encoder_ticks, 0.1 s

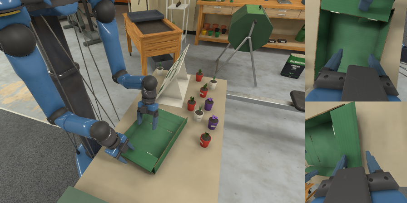R joints 2 -4 115 18 -99 2, 445 -159 871, 21 29 -93, 5 -96 -29, 58. L joints -19 3 113 17 -103 -64, 435 22 897, 10 -34 -93, -99 -3 -10, 80. Torso joints 692. Base. Camera 792 -466 1573, -41 64 -65, 85 52 -3
2066,2002,3361,2248,920,2071,58,1827,2077,3336,2244,879,1316,80,692,0,0,2048

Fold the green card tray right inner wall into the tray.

2058,2001,3349,2229,933,2071,57,1790,1991,3428,2236,883,1351,80,692,0,0,2048
